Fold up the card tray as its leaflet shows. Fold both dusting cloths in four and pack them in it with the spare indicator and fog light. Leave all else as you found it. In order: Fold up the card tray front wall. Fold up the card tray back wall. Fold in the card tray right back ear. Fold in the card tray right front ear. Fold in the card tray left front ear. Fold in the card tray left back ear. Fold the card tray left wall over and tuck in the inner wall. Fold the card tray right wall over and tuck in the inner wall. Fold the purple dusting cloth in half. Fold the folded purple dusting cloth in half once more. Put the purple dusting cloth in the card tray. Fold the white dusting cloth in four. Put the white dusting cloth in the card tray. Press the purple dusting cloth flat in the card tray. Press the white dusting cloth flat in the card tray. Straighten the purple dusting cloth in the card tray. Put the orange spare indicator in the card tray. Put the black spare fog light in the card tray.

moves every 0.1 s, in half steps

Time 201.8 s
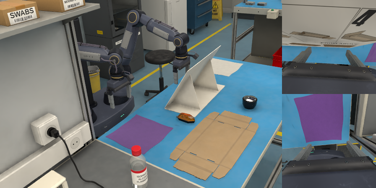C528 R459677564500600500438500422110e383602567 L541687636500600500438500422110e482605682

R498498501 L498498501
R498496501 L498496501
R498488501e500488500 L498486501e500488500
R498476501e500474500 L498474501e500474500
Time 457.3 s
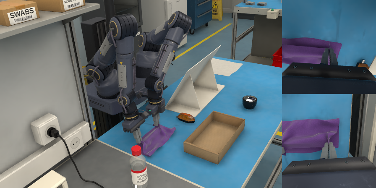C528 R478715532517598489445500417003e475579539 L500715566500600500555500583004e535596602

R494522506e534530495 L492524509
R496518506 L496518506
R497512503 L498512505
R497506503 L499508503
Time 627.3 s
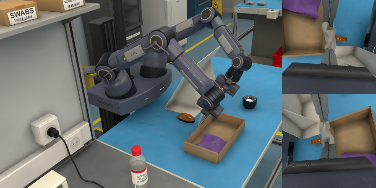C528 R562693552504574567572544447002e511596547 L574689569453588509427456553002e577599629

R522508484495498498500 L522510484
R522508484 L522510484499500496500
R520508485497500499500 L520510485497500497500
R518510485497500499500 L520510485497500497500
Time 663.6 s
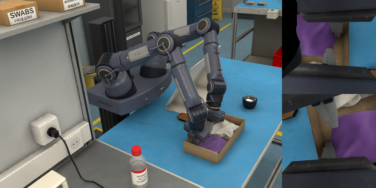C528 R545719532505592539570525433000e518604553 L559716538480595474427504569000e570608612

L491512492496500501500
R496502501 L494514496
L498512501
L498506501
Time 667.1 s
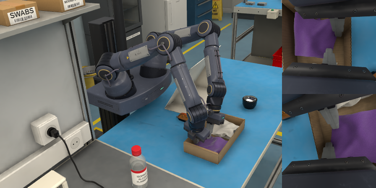C528 R545719533505592539570525433000e518604553 L560719538480594473428504569000e572611612

R498504501 L507500508
L504500507
L504500505
R496502501
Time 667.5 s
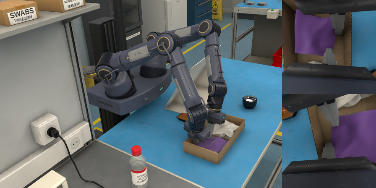C528 R545719532505592539570525433000e518604553 L561719539480594473427504569000e572611613

L501500504
L501500504
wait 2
L501500502
R498504501
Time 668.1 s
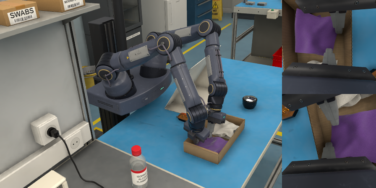C528 R545719532505592539570525433000e518604553 L561719540480594473427504569000e572611614

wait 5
L501500502
L501502504
L503500503
L504500505
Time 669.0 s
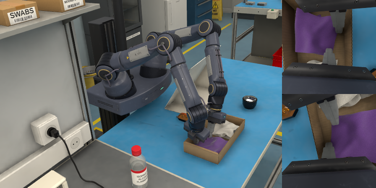C528 R545719532505592539570525433000e518604553 L561719540480594473427504569000e573611614

L504500505
R497502503 L502500506
L501500504
L501500504
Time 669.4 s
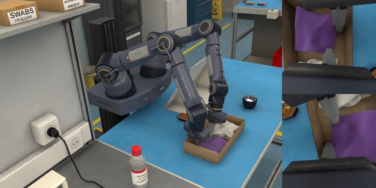C528 R545719533505592539570525433000e518604553 L562719541480594473427504569000e573611615

hold
hold
hold
R498498501 L498496501
R498494501 L500492500
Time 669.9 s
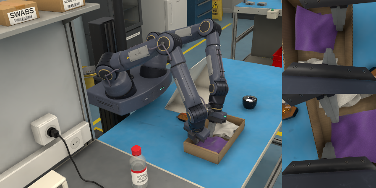C528 R545719532505592539570525433000e518604553 L563719541480594473427504569000e573610615

R500484500503502501500 L500486500
R501474502 L500478500
R506470506 L502474506498502501500
R511472513 L504474511
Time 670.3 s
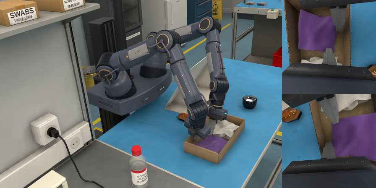C528 R546714533505592540569526432000e517601554 L563715541479594472428505569000e573608616

R517480519 L510480516496500501500
R522486526502500499500 L513484519495500504500
R524490528 L514490523495500504500
R524492528501500497500 L514490523495500504500
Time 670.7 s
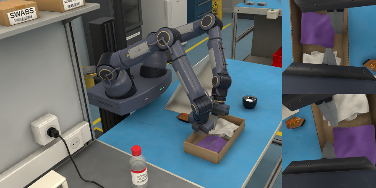C528 R551711538505591541569526433000e518599557 L566712545478592469428505569000e576606622

R522492528501500497500 L512492523493500504500
R520492529 L515490525493500504500
R523492530502500499500 L515490525495500504500
R523494530 L512490523495500504500
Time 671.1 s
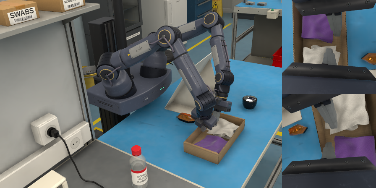C528 R556710544506591542569527433000e519599561 L569710550475590466428506569000e580606630

R520496529503500497500 L513492521495500504500
R519500531 L514494523495500504500
R517504530501502497500 L512500523493500504500
R517506532 L514504523493500504500
